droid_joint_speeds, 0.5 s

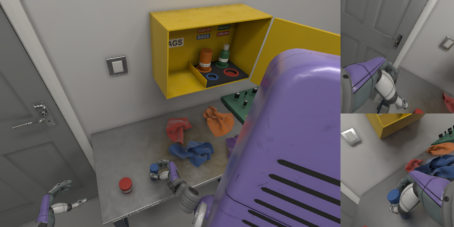R joints 26 13 -42 120 -33 -57 117, 480 15 79, 59 66 -47, 74 -67 0, 31, tips 16 20 124, 21 66 126, 4 66 126, -12 63 122. L joints 157 115 -147 124 67 -18 70, 450 316 172, 43 -75 -50, -87 -50 0, 80, tips 15 1 125, 21 -94 125, 4 -94 125, -13 -95 122. Torso joints 428. Base. Camera 89 118 824, 65 -28 -70, -38 -92 2

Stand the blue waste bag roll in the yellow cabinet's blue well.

[0.20, 0.01, 0.10, 0.21, 0.26, -0.32, -0.19, 0.83, 0.000, 0.000, 0.000, 0.000, 0.000, 0.000, 0.000, 0.000, 0.000, 0.000, 0.000, 0.000, 0.00, 0.00, 0.00, 0.00, 0.00, 0.00, 0.00, 0.16, 0.000, 0.000, 0.000, 0.000, 0.000, 0.000, 0.000, 0.000, 0.000, 0.000, 0.000, 0.000, 0.000, 0.000, 0.000, 0.000]
